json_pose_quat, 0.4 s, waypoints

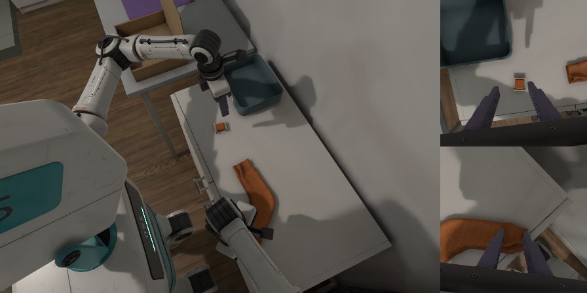R 357 -98 41, 20 -22 -96, -77 -63 -2, 38. L 450 319 125, 10 0 -99, -1 -100 0, 60. Base. Camera 280 -148 855, 13 41 -90, 91 -40 -5
{"right": {"position": [0.357, -0.098, 0.041], "rotation": [0.056, 0.893, -0.425, 0.139], "gripper": 0.038}, "left": {"position": [0.450, 0.319, 0.125], "rotation": [0.000, -0.999, 0.006, -0.050], "gripper": 0.060}, "base": [0.000, 0.000, 0.000]}

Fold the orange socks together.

{"right": {"position": [0.360, -0.098, 0.014], "rotation": [0.054, 0.893, -0.425, 0.141]}, "left": {"position": [0.451, 0.319, 0.126]}}
